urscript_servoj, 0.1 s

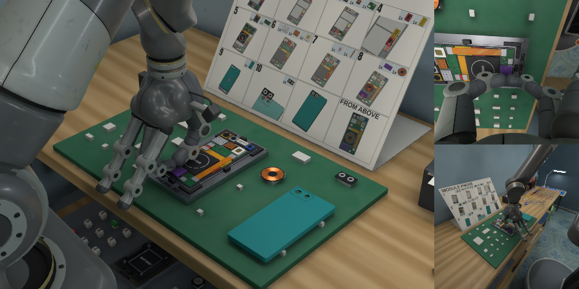R joints 8 37 45 122 -54 45 -130, 445 232 40, 0 0 -100, -100 -10 0, 0, tips 0 -12 159, 30 125 157, 0 8 161, -30 120 161. Torso joints 775. Base. Camera -72 -533 692, 52 65 -55, 77 -63 -2
servoj([0.1352, 0.6408, 0.7927, 2.1218, -0.9481, 0.7904, -2.2752])
rq_move(255)
set_thumb([0.000, -0.012, 0.159])
set_index([0.030, 0.125, 0.157])
set_middle([0.000, 0.008, 0.161])
set_ring([-0.030, 0.120, 0.161])
set_torso([0.775])
set_base([0.000, 0.000, 0.0000])

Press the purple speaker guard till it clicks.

servoj([0.1294, 0.6472, 0.7858, 2.1210, -0.9535, 0.7846, -2.2681])
set_thumb([0.000, -0.012, 0.157])
set_index([0.030, 0.123, 0.158])
set_middle([0.000, 0.006, 0.160])
set_ring([-0.030, 0.124, 0.157])
set_base([0.000, 0.000, -0.0002])
